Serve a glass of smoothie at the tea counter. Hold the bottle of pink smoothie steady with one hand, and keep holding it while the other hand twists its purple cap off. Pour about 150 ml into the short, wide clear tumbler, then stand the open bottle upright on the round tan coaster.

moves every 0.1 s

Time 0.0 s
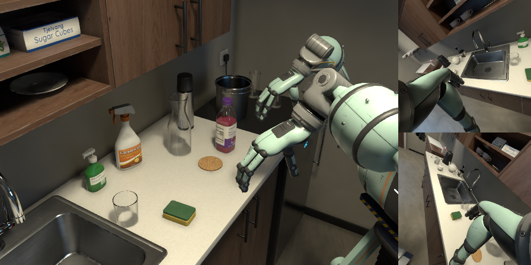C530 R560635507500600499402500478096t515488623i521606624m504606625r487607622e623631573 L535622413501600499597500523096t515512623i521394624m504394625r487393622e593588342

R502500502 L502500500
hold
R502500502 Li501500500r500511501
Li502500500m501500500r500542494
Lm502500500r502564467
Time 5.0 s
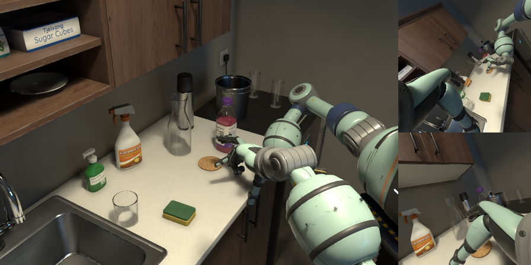C530 R517691543413540527511463592096t515488623i521606624m504606625r487607622e600652570 L524636427473594523523529407096t515512623i524395624m506394625r490459566e580627327

R515497516e523520503 L502499501499502501500
R513498512499501502500e505504500 L502499502500502501500
R509499507499501503500e493497499 L502499501500502501500
R511501508499502503500e497501499 L500501501500503501500
R524505517499506506500e518519498 L499502502499507503500
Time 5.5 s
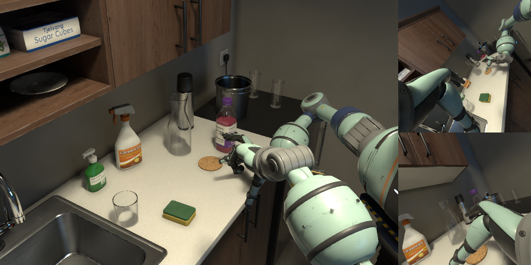C530 R522691548412536530516464592096t515488623i521606624m504606625r487607622e612661571 L524636428473593524517529406096t515512623i524395624m506394625r490459566e579628328

R538510527498510510500e539537493 L499504505498511505500
R545512533497512512500e550545486 L500504506497513506500
R542511535496513513500e551548478 L500503507498513507500
R536510536495514513500e545551470 L498504505498513507500
R528508536493515512500e534551465 L497505504497514507500
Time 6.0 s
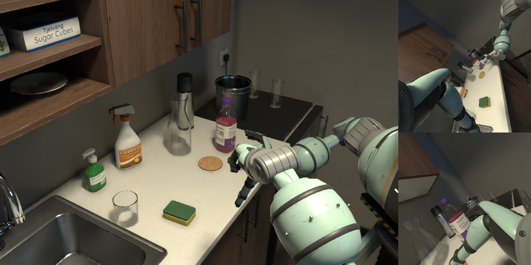C530 R542696567415521548544476587096t515488623i521606624m504606625r487607622e642682562 L523639430468591528491526404096t515512623i524395624m506394625r490459566e576633331

R518506537491514511500e518548464 L497505504497514506500
R511504536490513510500e503544467 L498504505497512506500
R508503531491511508500e492538472 L499503505497510506500
R506501524493509506500e486530479 L500502504498509505500
R504500518495506504500e483522485 L500501502499506503500
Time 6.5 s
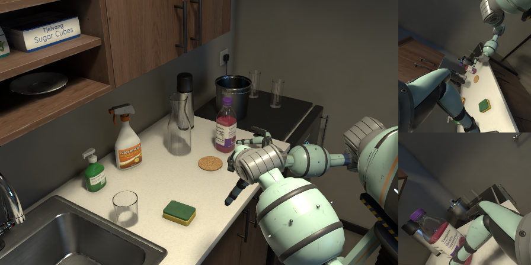C530 R547697583423517562562497578096t515488623i521606624m504606625r487607622e650702546 L521641433465589531470520407096t515512623i524395624m506394625r490459566e573635336

R503500512496504503500e484516490 L500501501499504502500
R502501506 L501500501
hold
R502500501
hold
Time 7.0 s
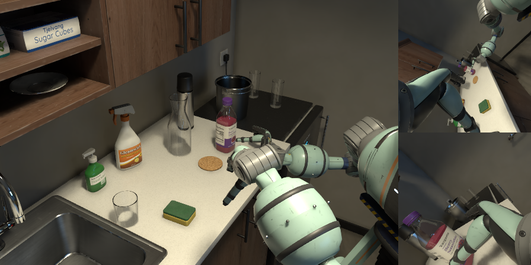C530 R547698585424517563564500577096t515488623i521606624m504606625r487607622e650705543 L520641433465588531467519407096t515512623i524395624m506394625r490459566e572636337

hold
hold
R502499501 L503499501
R503499501
hold
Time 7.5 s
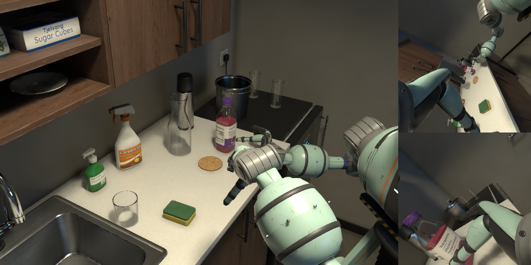C530 R547697585424517563564500577096t515488623i521606624m504606625r487607622e650705543 L521641433465588531467519407096t515512623i524395624m506394625r490459566e572636337

L502498500
hold
hold
R496502505e481508499
R487504512e472515495
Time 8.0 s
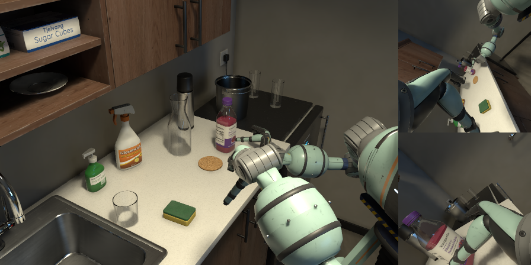C530 R546698587424517563564500577096t515488623i521606624m504606625r487607622e649705542 L521641433465588531467519407096t515512623i524395624m506394625r490459566e572635337

R475506520e460522489
R465509527e449526483
R464509528500500500500e448520487
R469508523e454511494
R478505517e462508493
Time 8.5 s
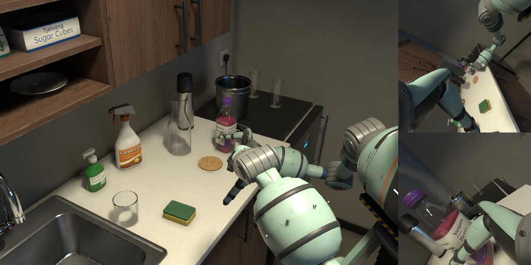C530 R530702599425517563564500576096t515488623i521606624m504606625r487607622e632715537 L521641433465588531468519407096t515512623i524395624m506394625r490459566e572636337

R485504512e469507492
R492502508
hold
R500500501
hold
hold
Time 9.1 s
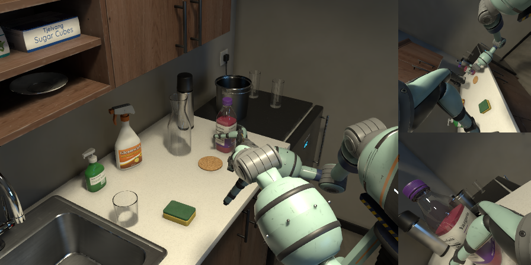C530 R526703602425517563564500577096t515488623i521606624m504606625r487607622e626716535 L521641433465588531467519407096t515512623i524395624m506394625r490459566e572636337

Rt500503501i500497501m500496500r500496500
Rt500505501i500495501m500495500r500495500
Rm500495500r500495500
Rt500504501i500495500m500495500r500495500
Rt500505500i500495500m500495500r500495500
Rt500506500i500495500m500495500r500495500
